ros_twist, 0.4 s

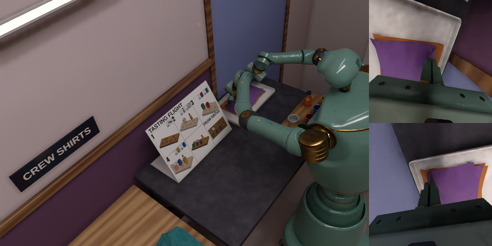R 672 -209 50, 44 1 -90, -90 -1 -44, 2. L 664 -16 49, 42 0 -91, 91 -1 42, 2. Base. Camera -196 1100 1276, 54 -48 -69, -74 -66 -12

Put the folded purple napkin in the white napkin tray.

right_twist: {linear: {x: 0.022, y: 0.000, z: -0.014}, angular: {x: 0.00, y: 0.00, z: 0.00}}
right_gripper: {position: 0.000}
left_twist: {linear: {x: 0.022, y: 0.001, z: -0.017}, angular: {x: 0.00, y: 0.00, z: 0.00}}
left_gripper: {position: 0.000}
cmd_vel: {linear: {x: 0.000, y: 0.000}, angular: {z: 0.000}}
